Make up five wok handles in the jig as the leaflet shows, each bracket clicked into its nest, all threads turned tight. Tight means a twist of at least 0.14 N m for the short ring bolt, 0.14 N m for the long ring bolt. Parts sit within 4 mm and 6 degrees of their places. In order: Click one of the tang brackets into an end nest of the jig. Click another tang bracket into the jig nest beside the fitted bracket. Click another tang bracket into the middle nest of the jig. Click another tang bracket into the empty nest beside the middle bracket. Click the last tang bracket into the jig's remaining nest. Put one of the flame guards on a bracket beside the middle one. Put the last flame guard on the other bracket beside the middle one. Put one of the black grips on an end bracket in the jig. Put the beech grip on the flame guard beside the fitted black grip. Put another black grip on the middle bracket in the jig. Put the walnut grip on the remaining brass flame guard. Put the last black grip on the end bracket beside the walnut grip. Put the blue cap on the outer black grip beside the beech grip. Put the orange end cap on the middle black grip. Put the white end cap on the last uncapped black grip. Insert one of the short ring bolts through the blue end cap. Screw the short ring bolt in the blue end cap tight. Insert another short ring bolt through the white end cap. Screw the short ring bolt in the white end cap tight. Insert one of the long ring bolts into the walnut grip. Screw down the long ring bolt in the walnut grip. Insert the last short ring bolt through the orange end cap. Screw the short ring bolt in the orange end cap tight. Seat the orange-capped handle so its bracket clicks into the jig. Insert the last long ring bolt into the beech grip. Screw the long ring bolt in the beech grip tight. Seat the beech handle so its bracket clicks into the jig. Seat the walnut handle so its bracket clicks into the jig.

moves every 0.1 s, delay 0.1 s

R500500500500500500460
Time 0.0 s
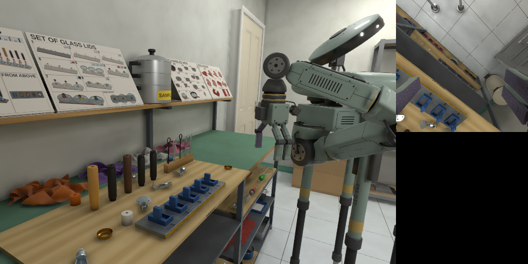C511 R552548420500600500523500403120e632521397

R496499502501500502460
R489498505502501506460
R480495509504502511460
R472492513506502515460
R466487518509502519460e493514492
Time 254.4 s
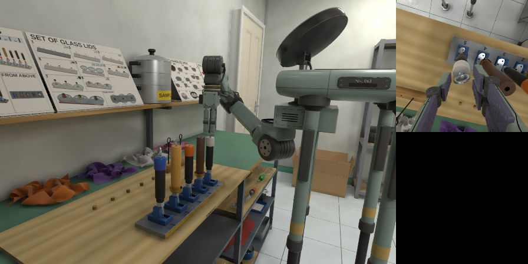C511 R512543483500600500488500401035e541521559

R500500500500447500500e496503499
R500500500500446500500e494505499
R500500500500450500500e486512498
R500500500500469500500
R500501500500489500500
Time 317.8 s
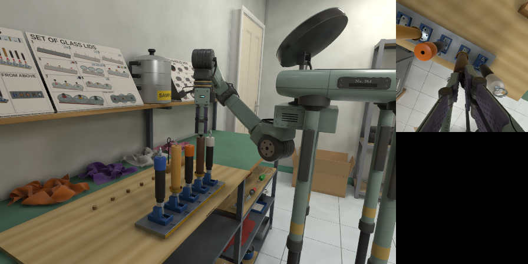C511 R503540466500600500522500597008e531510545

R499500500500552500500e502498500
R500500500500550500500e502498500
R500500500500552500500e502499500
R500500500500552500500e511490500
R500500500500551500500e516485499
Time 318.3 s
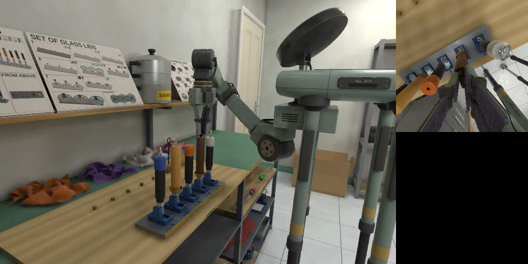C511 R503540465500600500590500544008e532509545

R500500500500547500500e510490499
R499500500500530500500e503497500
R499500500500510500500
R500500500
hold
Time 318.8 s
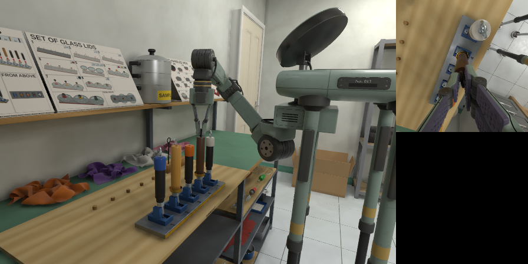C511 R503540466500600500599500490008e536505545

R500500500500498500526
R500500500500492500500
R500500500500484500500
R500500500500474500500e482517501
R500500500500465500500
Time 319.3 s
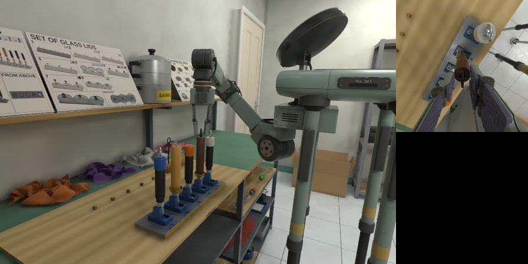C511 R503540466500600500600500507029e534507545

R500501500500455500500
R500501500500449500500
R500500500500446500500e483517495
R500500500501446500500e496503498
R501500500501445500500e498501499
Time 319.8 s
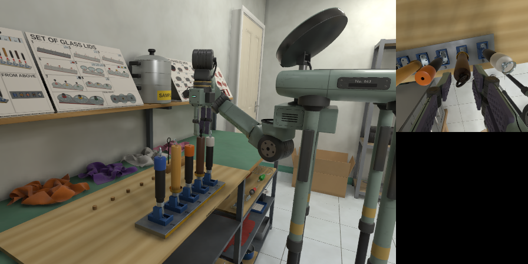C511 R503540466500600500556500583034e522519544

R500500500500445500500e498502499
R499500500500444500500e500501500
R500500500500445500500e502498501
R501500500500446500500e502497501
R500500500500446500500e499501500
